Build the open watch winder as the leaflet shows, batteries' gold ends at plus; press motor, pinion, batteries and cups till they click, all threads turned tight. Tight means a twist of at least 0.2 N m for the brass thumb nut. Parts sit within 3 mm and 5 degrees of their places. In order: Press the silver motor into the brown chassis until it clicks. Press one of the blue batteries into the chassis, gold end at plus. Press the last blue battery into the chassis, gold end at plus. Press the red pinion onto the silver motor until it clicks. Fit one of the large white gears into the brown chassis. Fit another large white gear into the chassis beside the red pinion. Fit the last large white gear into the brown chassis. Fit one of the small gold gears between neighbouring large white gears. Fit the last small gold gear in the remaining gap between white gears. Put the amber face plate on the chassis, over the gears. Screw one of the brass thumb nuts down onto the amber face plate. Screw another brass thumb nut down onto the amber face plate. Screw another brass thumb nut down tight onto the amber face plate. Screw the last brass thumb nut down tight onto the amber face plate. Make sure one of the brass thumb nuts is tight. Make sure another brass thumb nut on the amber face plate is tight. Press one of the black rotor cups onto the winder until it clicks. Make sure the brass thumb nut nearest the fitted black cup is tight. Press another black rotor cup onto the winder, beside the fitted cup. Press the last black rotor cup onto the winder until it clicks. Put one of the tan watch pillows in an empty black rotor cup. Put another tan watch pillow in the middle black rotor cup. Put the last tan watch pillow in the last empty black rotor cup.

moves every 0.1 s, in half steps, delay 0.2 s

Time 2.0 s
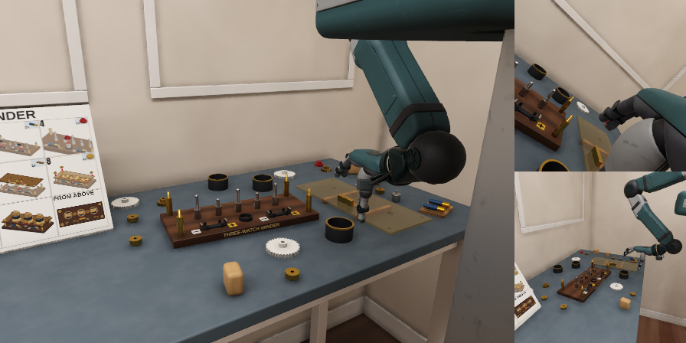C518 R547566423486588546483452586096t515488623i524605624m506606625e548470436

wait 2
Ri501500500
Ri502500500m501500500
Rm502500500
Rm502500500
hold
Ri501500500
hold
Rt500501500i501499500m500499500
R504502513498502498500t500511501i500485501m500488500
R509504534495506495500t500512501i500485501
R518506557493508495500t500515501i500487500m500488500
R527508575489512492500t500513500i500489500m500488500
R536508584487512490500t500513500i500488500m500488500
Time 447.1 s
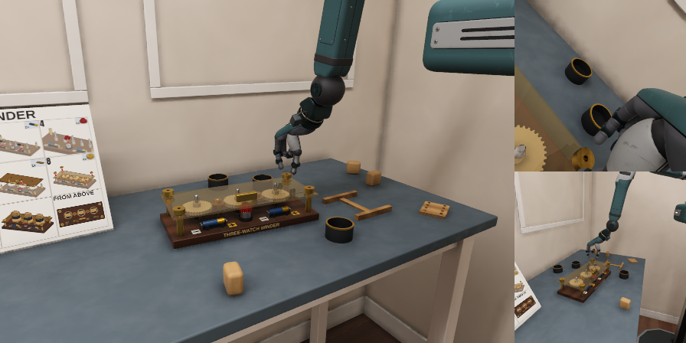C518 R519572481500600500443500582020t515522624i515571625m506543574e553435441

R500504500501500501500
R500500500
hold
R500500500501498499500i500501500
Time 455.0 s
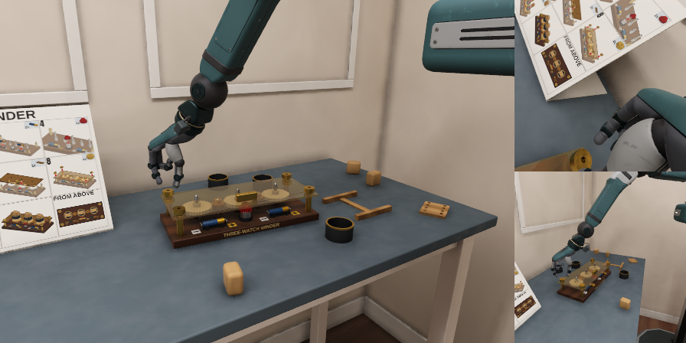C518 R448569450500600500412500547020t515522624i515571625m507543574e525448413

hold
R500510500
R500520500
R500522500
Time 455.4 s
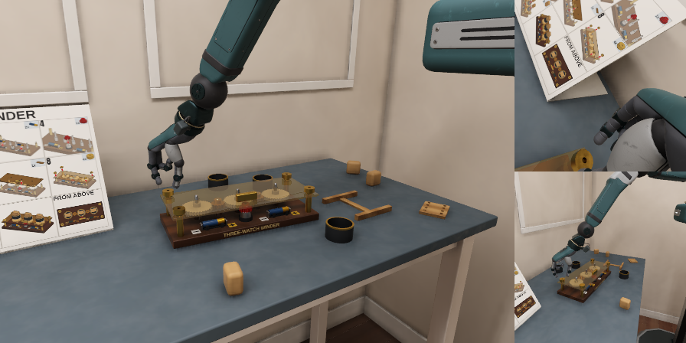C518 R449570449500600500412500547020t515522624i515571625m507543574e525449413

R501520499
R503514500
hold
hold
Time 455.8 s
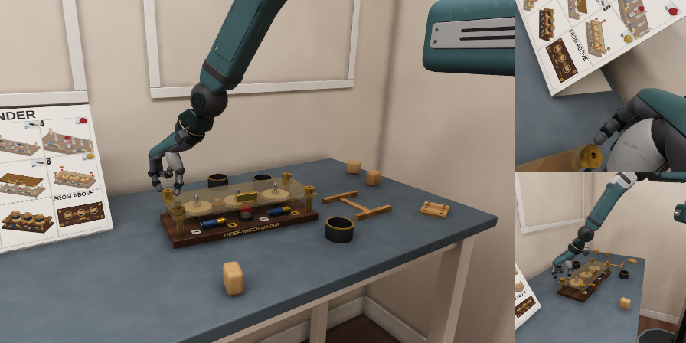C518 R449574449500600500412500547020t515522624i515571625m507543574e524453413

hold
R500500500504494501500t500502500i500498500
R497500500510488501500t500506499i500494499m500500498
R497500500513486501500t500502500i500498500m500501500
R500502500511486500500t500506499i500494499m500500499
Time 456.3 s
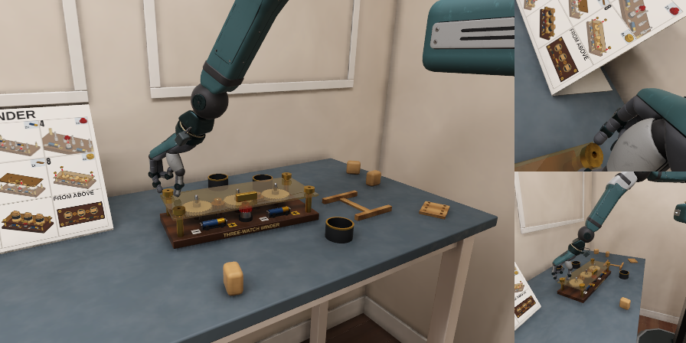C518 R449574449500600502410499544018t515523624i515570625m507543574e524453413

Rt500498501i500502501m500500501
hold
Rt500496501
Rt500498500
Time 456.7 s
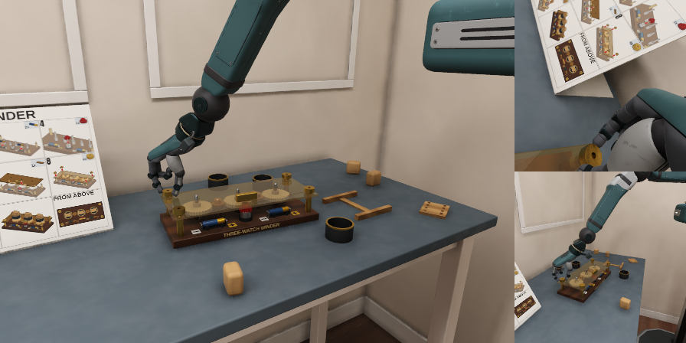C518 R448575450500600509407496537014t515526624i515567625m507543573e524453413

Rt500506500i500494500
Rt500506500
R501500499i500493500
Rt500500499i500493500
Rt500507498i501491497
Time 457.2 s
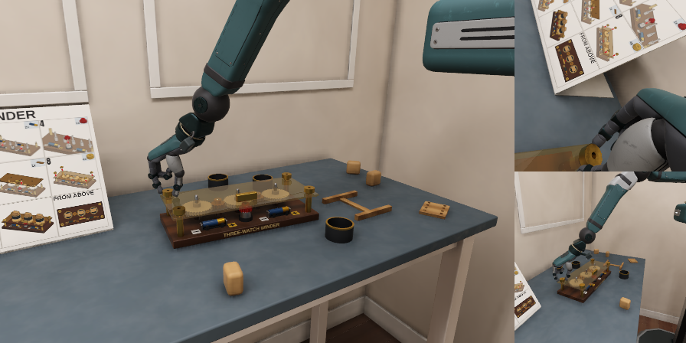C518 R448575450500600509407496537011t515527625i515565626m507543574e524453413

Rt502521494i504479492m500500498
Rt503533487i506469484m500500497
Rt504535485i506466483
Rt504535484i506465482m500500497
Rm500500497
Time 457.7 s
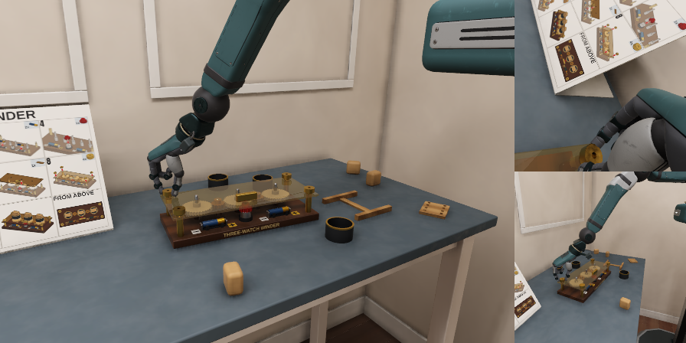C518 R448575450500600509407496537008t516530624i516562626m507543571e524453413

Rm500500497
Rm500500497
hold
Rm500500497
R501498501493512504500
R501498501485524507500m500500497
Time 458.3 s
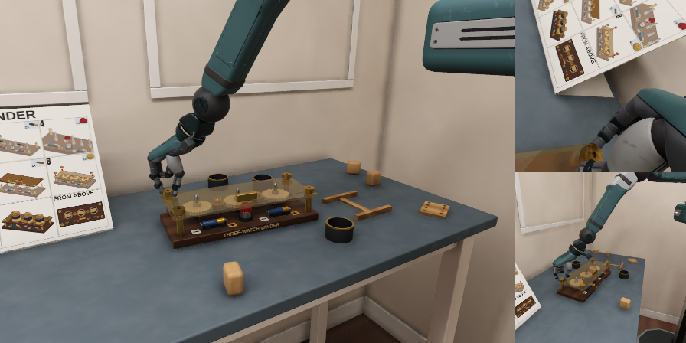C518 R448575450500600509407496537007t516530624i515562625m507543567e524453413

R502498504482528510500
R502498504480528512500
R504500504482530513500m500501499
R504500504482530513500
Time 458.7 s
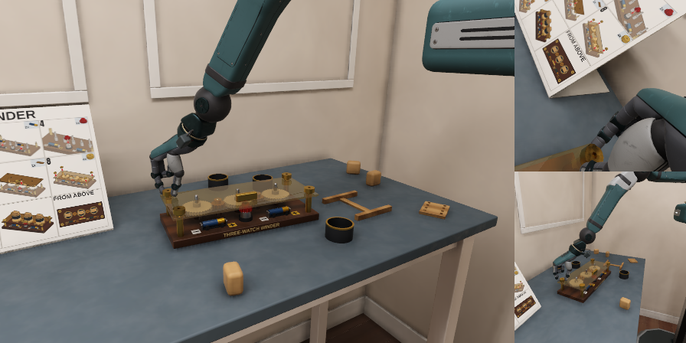C518 R448575450494600498415496552007t513530624i516562625m507544564e525453414

R506500506482530516500
R506500506483528517500t511534485
R507500504483528517500
R509500505482528519500
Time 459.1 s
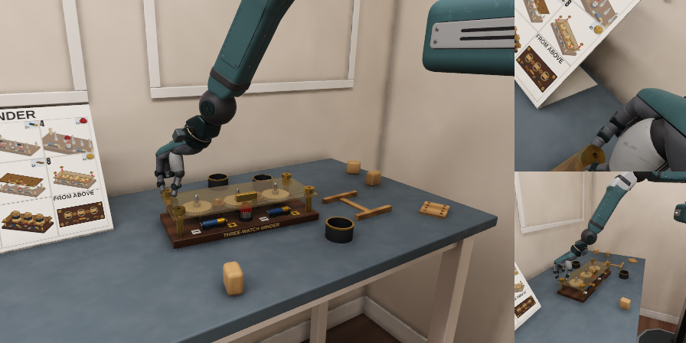C518 R448575450481597487429496570007t509531623i516562626m507544563e525453415

R509502505486524517500t515533485
R507502504489518514500
R507502504492516514500t518533486
R506502506493514513500
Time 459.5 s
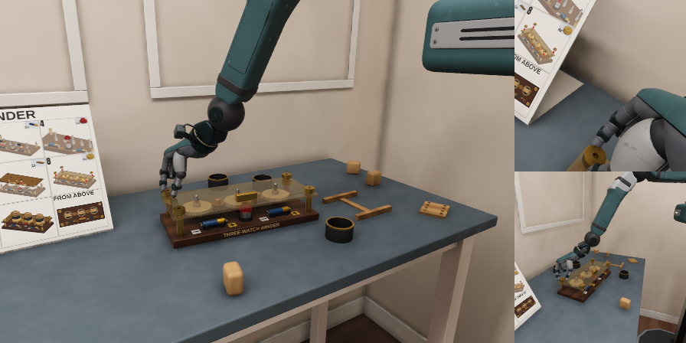C518 R449575449467592481443496582006t506532622i517562626m507544563e525453415

R506502506496508507500
Rt520532486
hold
R504502504500502503500t521532486
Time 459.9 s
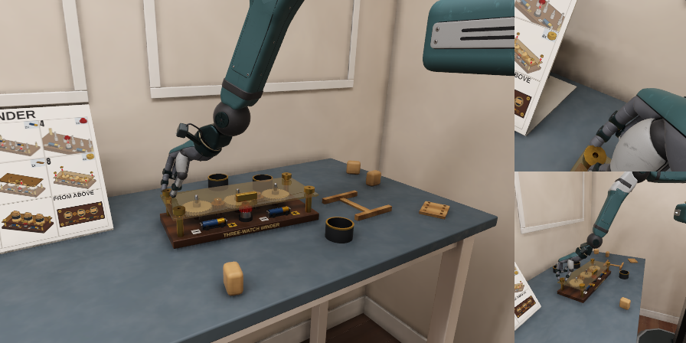C518 R449574449460589480449497586005t506533622i517563626m507544563e526454416

hold
Rt523532486
Rt516525491i503472487
Rt506509498i500490497
R502502504t500499500i500501500
Rt500497500i500503500
Rt500494500i500504499
R502504504t506491501i499506499m500499505
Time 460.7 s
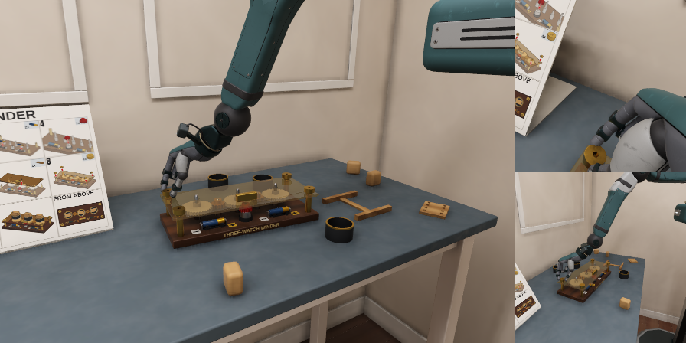C518 R449574449459589480449497586007t505532622i517565626m507544563e526454416

Rt509490502i498505499m500500506
Rt511490503i498502500m499500506
Rt509493502m499500506
Rt506496502m500499505
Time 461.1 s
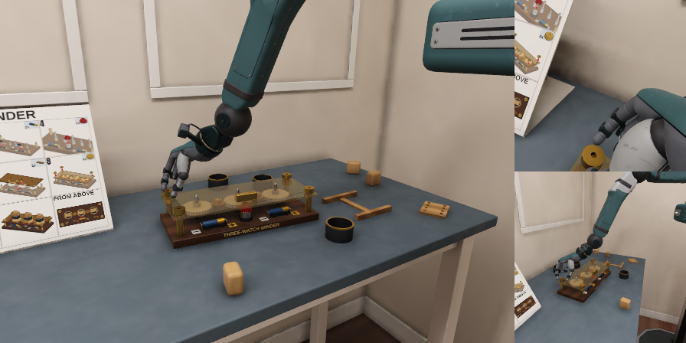C518 R449575450459589480450496586018t512524623i516571625m507544568e526454416

Rt502499501m500500502
R501498501t498503500m500500502
Rt496504499
R501500501501498499500t497504499
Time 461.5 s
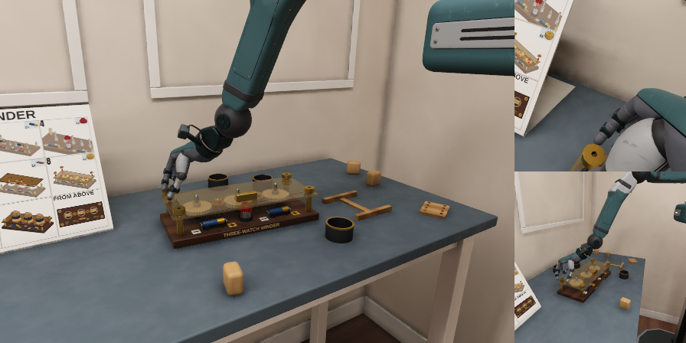C518 R449575450459589480450496586022t519519625i515570626m506543573e526454416

R500500500508490494500
R499498499518480490500
R497498497521474487500t499501500
R497500497521474487500t498501500
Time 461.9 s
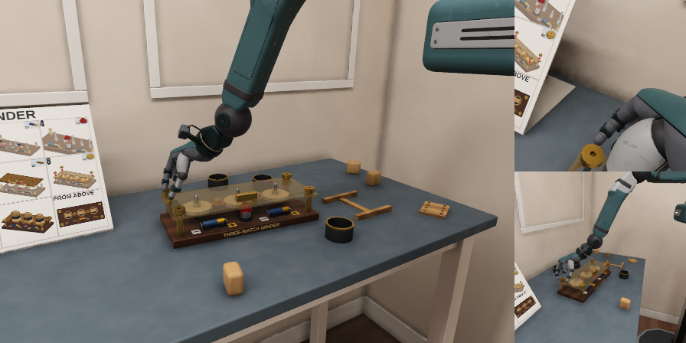C518 R449575450462591482445494584018t516523624i515570626m506543574e526454416

R497500497521474487500
R499500499522474488500
R499502499522474488500t497500500
R499502499522474488500
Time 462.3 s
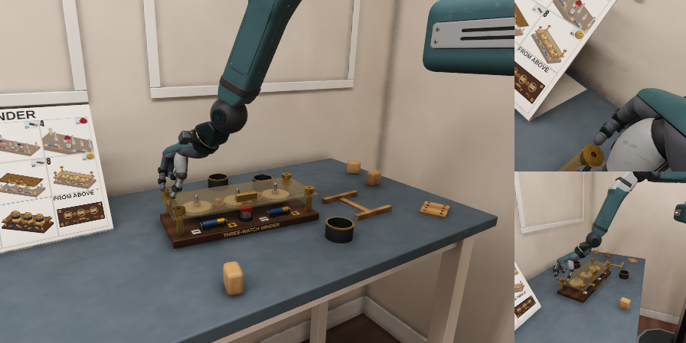C518 R449574450474596491429488570017t516525624i515570626m506543574e525453415

R497502497521474487500
R498502496521474487500t498498501
R500502497522474488500
R500504497522474488500
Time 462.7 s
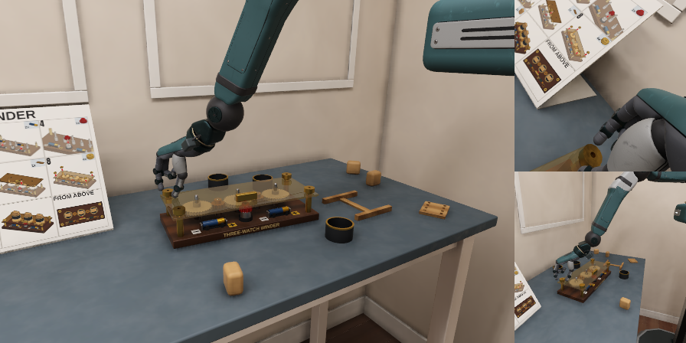C518 R449574450484599503416485552016t515525624i515570626m506543574e525452414

R498504496522474488500
R498504496522474488500t499496500
R500504497522474488500
R500504497522474488500
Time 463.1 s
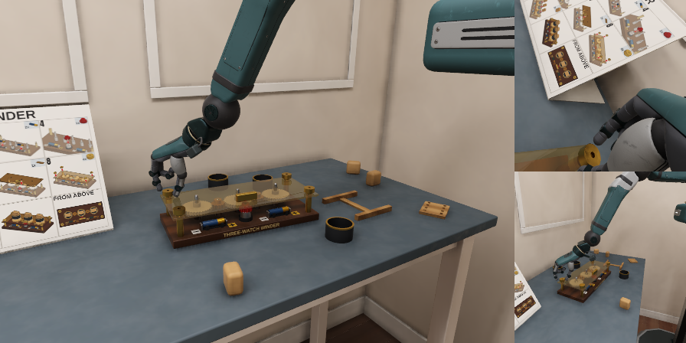C518 R449574450491598517406486532016t515526625i515570626m506543574e524452413

R500504497522474488500t499496500
R500504497522474488500
R498504496522474488500
R498502496520476488500t500499500
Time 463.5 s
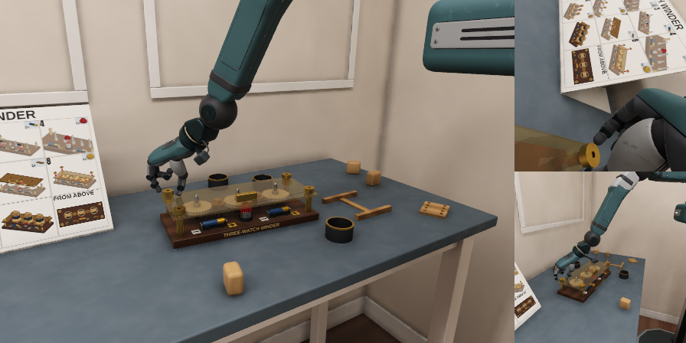C518 R449574450495595532401491511019t514523624i515570626m506543574e524452412

R500500497513486493500
Rt501502500
R500500500500500500500
Rt501502500
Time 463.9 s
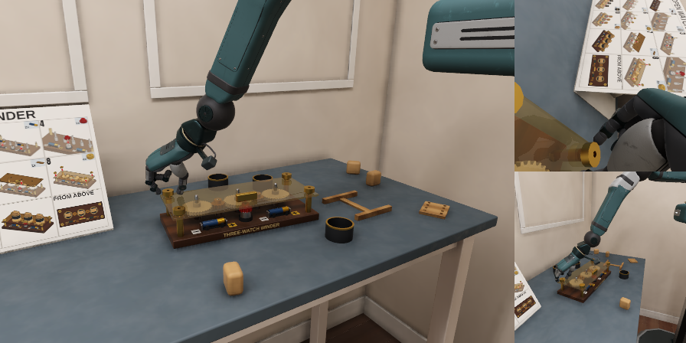C518 R449575449496591542400497496020t514521624i515570626m506543574e523452411

Rt501505500i500494500
R500500497
Rt501505500i500494500
Rt500504500i500494500
Rt500504500i500499500
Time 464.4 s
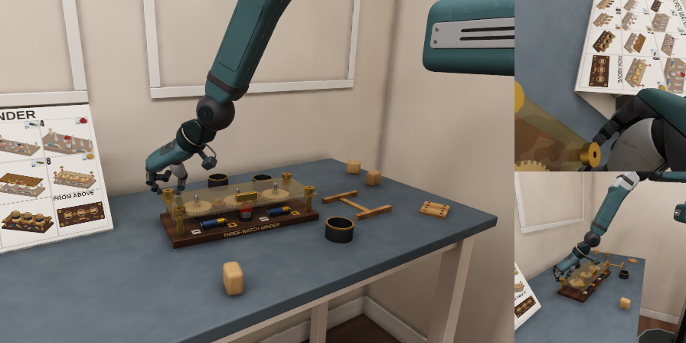C518 R449575449496591541400497496013t515527624i516566626m506543574e523453411

Rt500503499i500494498
Rt501509497i502489496m500500498
Rt501514496i502483495m500500497
Rt501515496i502484495m500500497
R501498501494504500500t502515496i502484495m500500497
R500498503486514500500m500500497
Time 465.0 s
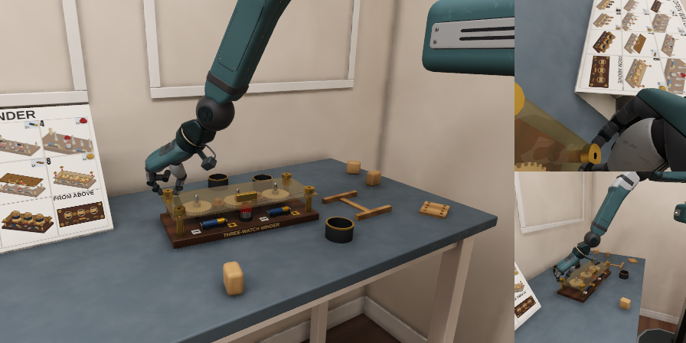C518 R449575449496591541400497496009t515529624i515563625m506544571e523453411

R500498506479522502500m500500497
R500498506477526503500m500500497
R500498506479526502500
R502498507479524502500m500500497
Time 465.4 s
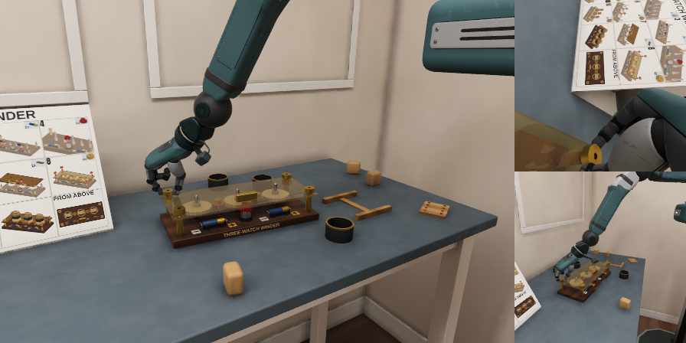C518 R448575449500596529401496511010t513528624i515563625m506544568e523453411

R502498507480524503500
R503498506482524505500t505516495i502485495m500500497
R502498504486520506500
hold
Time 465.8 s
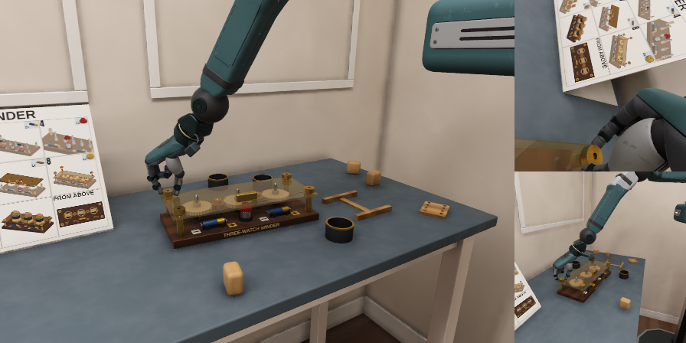C518 R448575449501599515404497529010t513529624i515563625m506544565e524453413

Rt506516496m500501499
hold
hold
R503498503492512503500t506524492i504478492
R502498504483524506500t506531487i505471487
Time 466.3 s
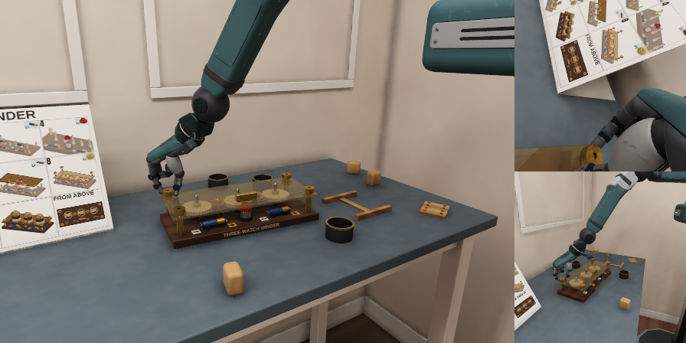C518 R448575449500599512406496533010t514529624i515563625m507545563e524453413

R503500506480530509500
R504500504479530510500t507532487i505470486
R503500503480530512500
R503500503482528513500
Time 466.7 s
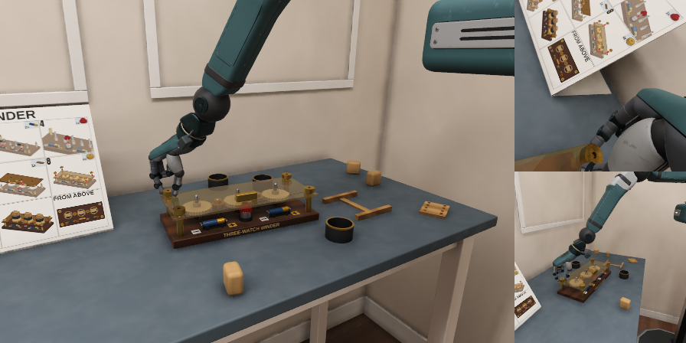C518 R449575450496600500413496549008t513530624i518563625m507545563e525453414

R504500504482528513500
R506500506483528515500t512531487
R506500506490518510500
hold
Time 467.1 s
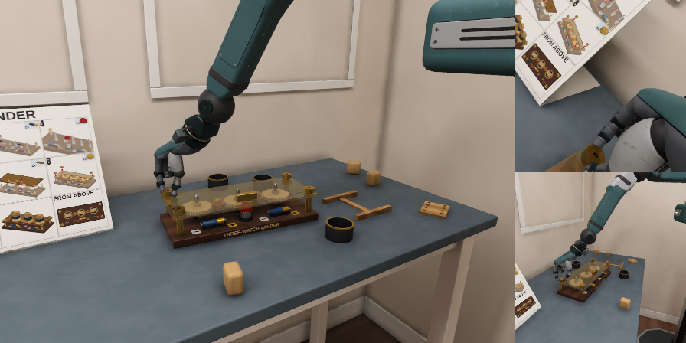C518 R448575450485598489425497567008t509531623i515562625m507545563e525453415

Rt515531487i506471487
hold
Rt512524491i504477491
Rt504508498i501492498
